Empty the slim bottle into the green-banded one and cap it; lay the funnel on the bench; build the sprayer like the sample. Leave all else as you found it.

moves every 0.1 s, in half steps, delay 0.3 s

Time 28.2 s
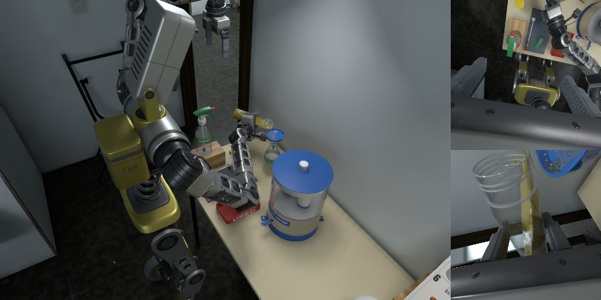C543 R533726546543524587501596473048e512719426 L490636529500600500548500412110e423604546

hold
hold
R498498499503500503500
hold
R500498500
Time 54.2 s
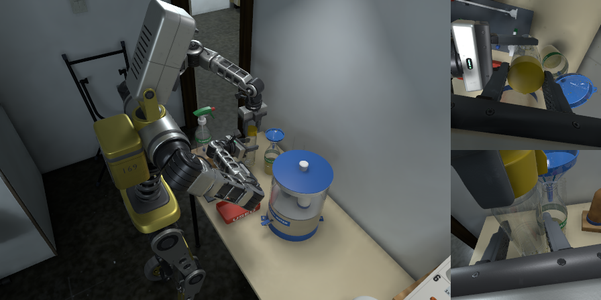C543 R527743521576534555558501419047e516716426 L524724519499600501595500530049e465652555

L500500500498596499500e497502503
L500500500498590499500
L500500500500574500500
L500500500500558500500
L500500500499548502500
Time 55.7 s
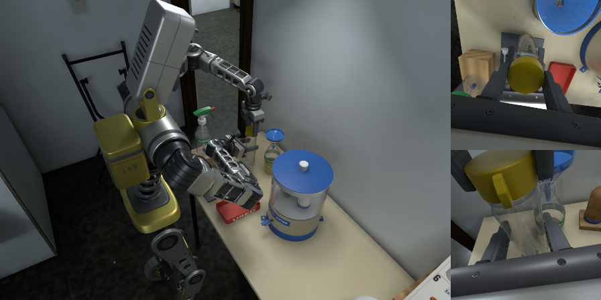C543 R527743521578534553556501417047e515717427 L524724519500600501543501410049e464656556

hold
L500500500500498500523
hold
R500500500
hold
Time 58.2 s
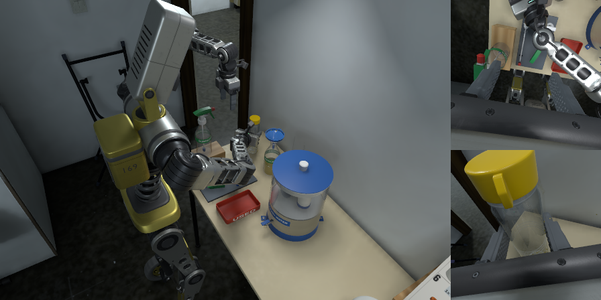C543 R533758560543535583589500454047e508708448 L499690522500600501546501411072e443639566

R498504499500500500533
hold
hold
hold
hold
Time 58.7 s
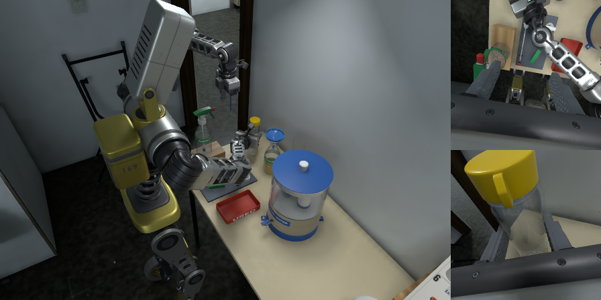C543 R533760560543534583589500454079e506710449 L499690522500600501546501411072e443639566

hold
hold
hold
hold
R491490479
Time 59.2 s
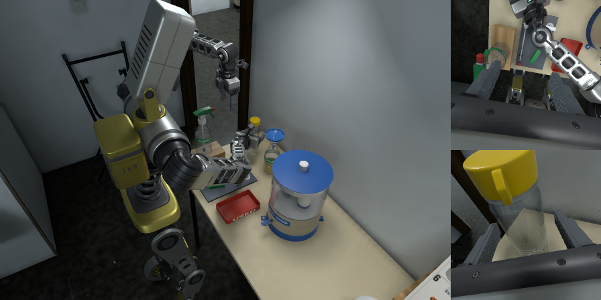C543 R533760560543535583589500454080e506709449 L499690522500600501546501411072e443639566

R480482456
R470476440
R465476430499502502525e547504433
R461480416499510504500e537508432
R462482404498518506500e523516430
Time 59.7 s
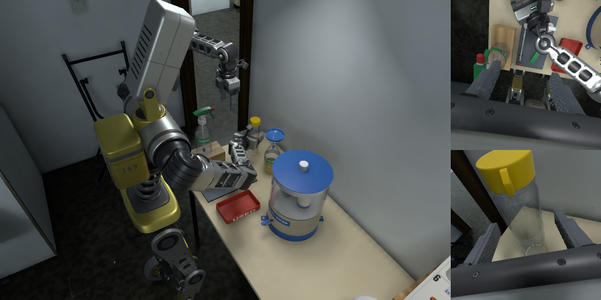C543 R529756552543535583589500454080e513711439 L499690522500600501546501411072e443639566

R465482399496522507500e512518434
R477474404494524510500e513510442
R501458422490522512500e521492457
R528440443483518514500e532472475
R554422465479516516500e543450490
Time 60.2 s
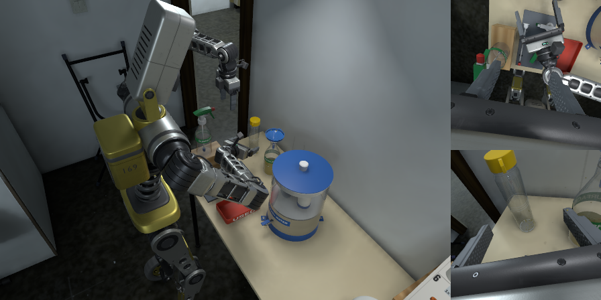C543 R520749525554542573579504439105e520714422 L499690522500600501546501411072e443639566

R568412476477514517500e547434504
R572408483476512519500
R568414485474510518500
R554432489481508513500
R539456494487506510500
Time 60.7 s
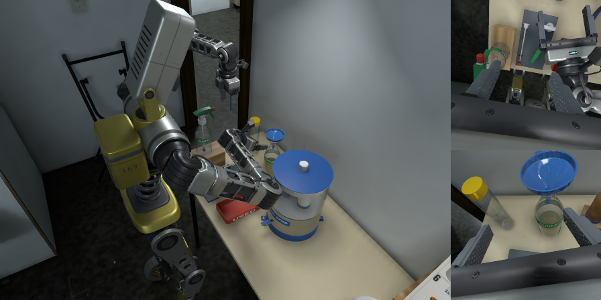C543 R534730517555561557571503429105e531700419 L499690522500600501546501411072e443639566

R521480497493504505500
hold
hold
R511516512
R522534524500500500496
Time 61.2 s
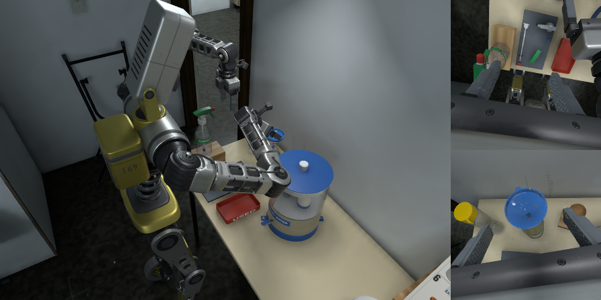C543 R543720515552571547567500426105e534692421 L499690522500600501546501411072e443639566

R528542526
R528538526500500500496
R523532522
R518528518500500500496e495502512
R518526516e497500510
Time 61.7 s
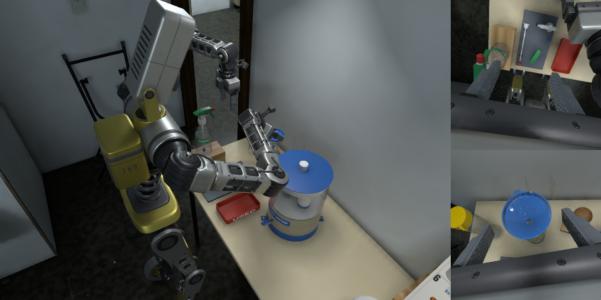C543 R548727520552571547567500426097e533695423 L499690522500600501546501411072e443639566

R517520514
R511512509
R503504503
hold
R498500499500500500496
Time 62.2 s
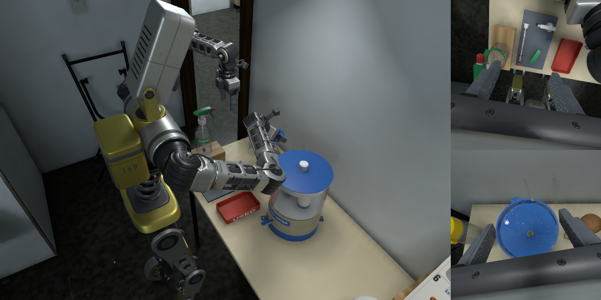C543 R552733524552571547567500426093e531695426 L499690522500600501546501411072e443639566

hold
R500500500500500500496
hold
R500500500500500500496
hold
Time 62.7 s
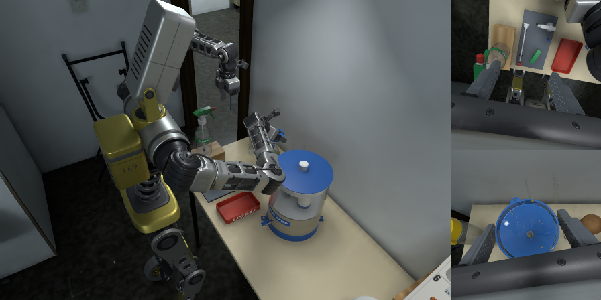C543 R552733524552571547567500426085e531696426 L499690522500600501546501411072e443639566

R500500500500500500496
hold
R500500500500500500496
hold
R500500500500500500496
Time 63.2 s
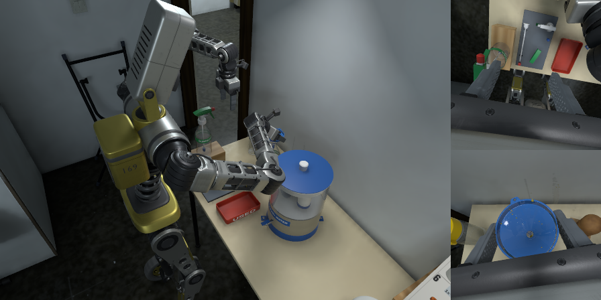C543 R552733524552571547567500426079e531696426 L499690522500600501546501411072e443639566

hold
R500500500500500500506
hold
hold
R500476500
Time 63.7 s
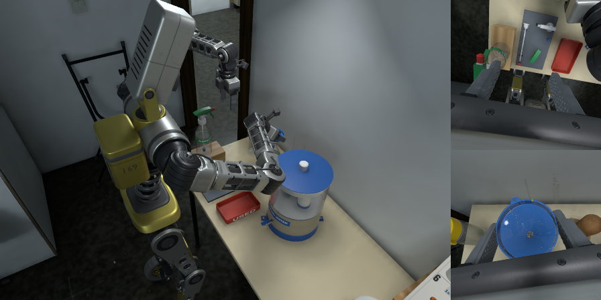C543 R552733524552571547567500426078e531696426 L499690522500600501546501411072e443639566

R500450500
R500434500500500500506
R500432500
R500432494502502501500e513466500
R495438485502502507500
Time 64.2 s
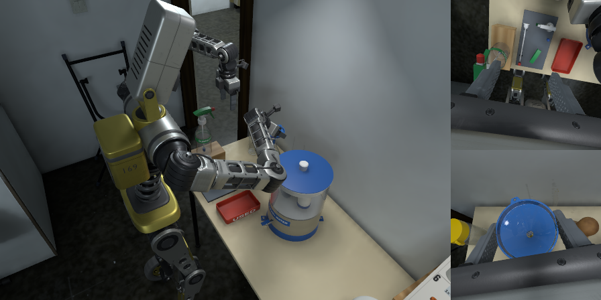C543 R552725524552571547567500426078e533692427 L499690522500600501546501411072e443639566

R487448457504506517500
R478460431505512528500
R471470404506516539500
R465474391506518545500
R463476384506522548500e507504409
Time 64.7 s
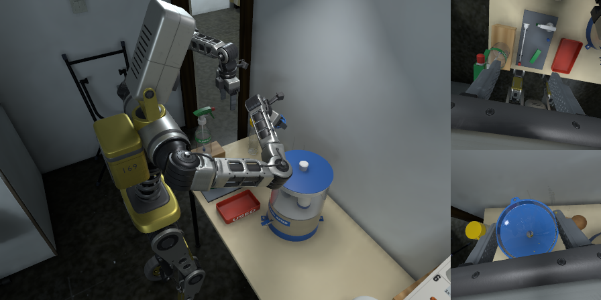C543 R549709515546575547563510423078e536687421 L499690522500600501546501411072e443639566

R461476382504524548500
R461476382501522548500
R461474382498522548500
R461476382496524547500
R463478384495524546500
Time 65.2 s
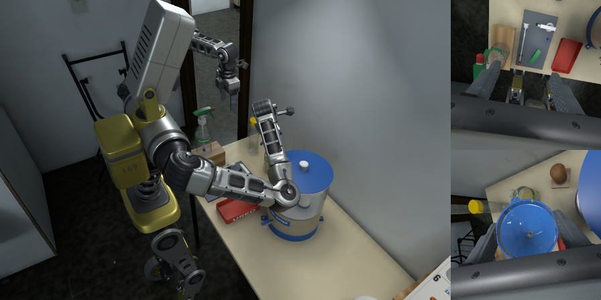C543 R538701482517588545534537414078e537688397 L499690522500600501546501411072e443639566

R466484389493524544500
R472490394493522542500
R480502401493522536500
R486512406491520532500
R491524413492518528500
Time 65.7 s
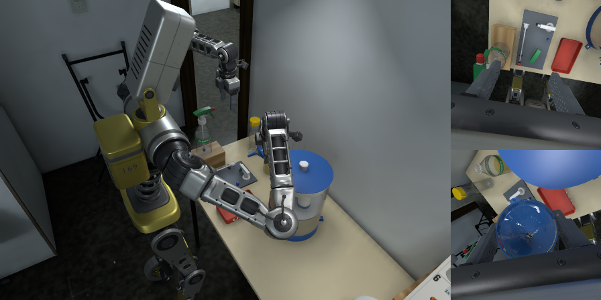C543 R530697455493591541502541409078e530685372 L499690522500600501546501411072e443639566

R497534421493518523500 L500498497500500500460
R503544426494516519500 L490492478498498509460
R511552433494514516500 L478482455497496519470
R517564438495514512500 L468470430494494529500
R521576444496514507500 L459462412493492536500
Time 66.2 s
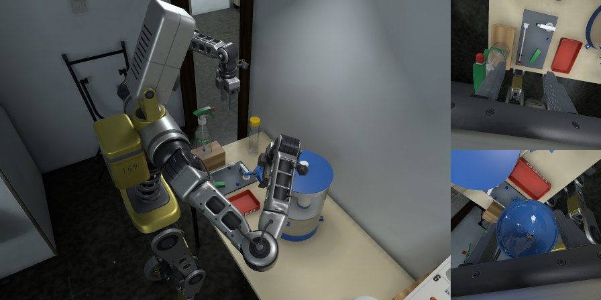C543 R528704432478590538478533408078e513673347 L498689520498600500546501411032e444638566

R529586451499512502500 L453458401493492542500
R534596458500510500500 L451458397493490544500e557474443
R540604463501510498500 L454460400495488543500e552478442
R541608467501508496500 L459466407497486540500e548486444
R541610467501508496500 L465478418500484534500e540492450
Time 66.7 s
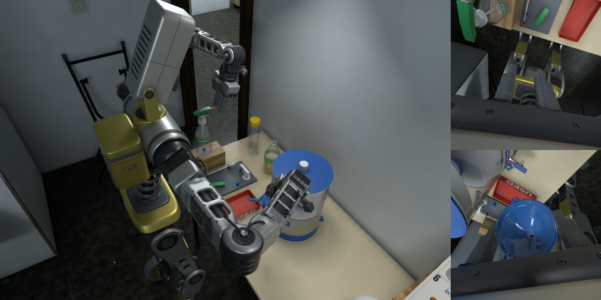C543 R534725418476589539465529411078e505658341 L487679497465594494550513414027e458632554

R541610467501508496500 L475492431504480530500e532496456
R541610467501510496500 L485510447510476525500
R540608469501510496500 L493526459516474519500
R529602475501506496500 L502542473522470511500
R517592486500504497500e506558521 L510556488527466505500
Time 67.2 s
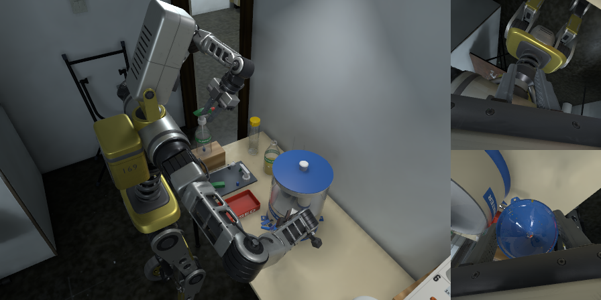C543 R546755409482589542459532415078e508672343 L479675476440579488557532424027e468630540

R507572495 L519574503533460499500
R503552500 L527588515536456494500
R500538500 L534600524539454489500e505500488
R500528500 L539606531539452486500e506498487
R500516500 L541608532538450483500e509504487
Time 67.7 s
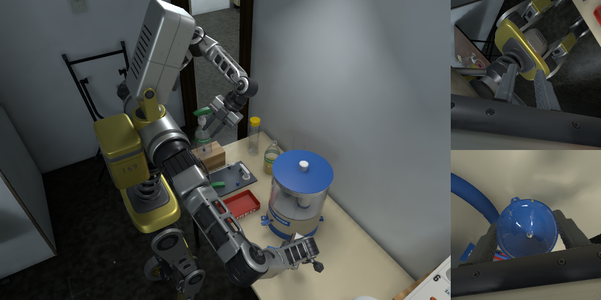C543 R550778405485589543457533416078e509687348 L483695475442581489578551464027e472631536

R500504500500500500527 L539610534537448482500e513510485
L541610535533446481500e516514482
L542608534531444479500e520516477
L542608534530444481500e523528480
R501498498 L542608534528444479500e523554498
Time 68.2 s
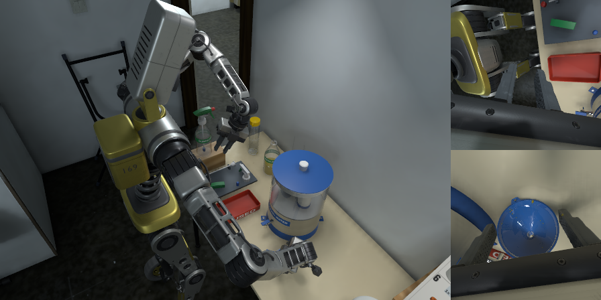C543 R550781405485589543457533416105e509690349 L493722483458591494589542517027e475633531

R505480491 L542608534524442478500e518578518
R508458481 L541606532522440477500e512586526
R508448475 L539602534520442477500e509588521
R507452477 L538596530517446477500e501586520
R505470485 L532580525511456481500e500572513
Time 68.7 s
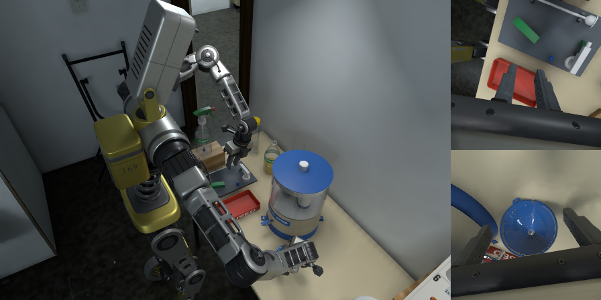C543 R551777403485589543457533416105e509686347 L504751492477597500571516569027e481650532

Re500490497 L521558518507468485500e496552507
L512530510504482493500e499526502
Le500510500
hold
hold
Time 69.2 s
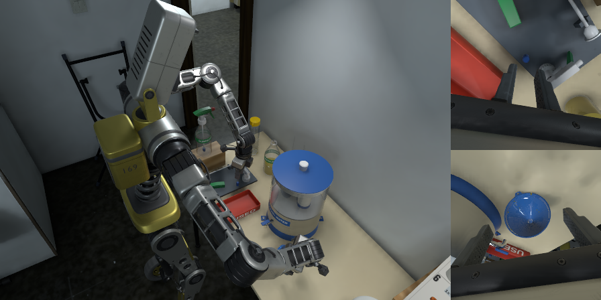C543 R552770400485589543457533416105e509680345 L511769498490599504543501590027e481666535

hold
hold
hold
hold
hold
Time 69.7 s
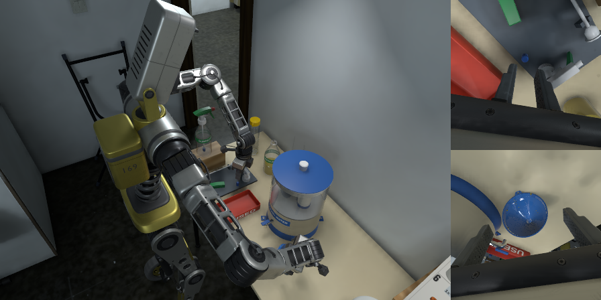C543 R552770400485589543457533416105e509680345 L511769498491599504543500590027e481666535

hold
R501500498 L503500500 B499500502
R503500497500502500500 L508500499 B497500505
R504500498 L511500499501502498500 B496500509
R505500497 L514500499 B494500512
